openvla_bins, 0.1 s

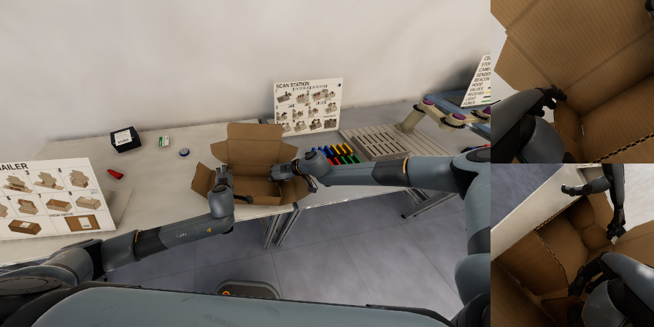R 144 74 749, 2 34 94, -100 -5 4, 0, tips 17 35 107, 24 50 108, 6 45 62, -14 43 56. L -71 105 706, -2 46 89, 11 88 -46, 96, tips 17 36 107, 32 -128 108, 6 -130 108, -20 -129 106. Base. Head 4 50. Camera 665, 0 -65 -76

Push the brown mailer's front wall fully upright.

128 128 128 128 128 128 0 128 128 128 128 128 128 128 128 128 128 128 128 128 129 129 128 128 128 254 128 127 128 128 128 128 128 128 128 128 128 128 128 128 128 128 128
